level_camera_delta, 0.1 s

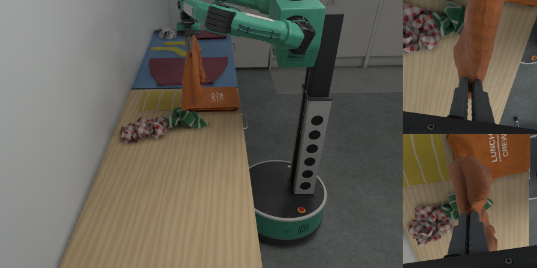R -72 634 1918, 0 100 -1, 100 0 -2, 3. L -77 635 1682, 0 100 0, 100 0 -2, 6. Base. Camera 1896, -2 57 82, 100 3 0

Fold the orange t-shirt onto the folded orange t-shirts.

R500500499500500500497 L500500499500500500501 B488448500
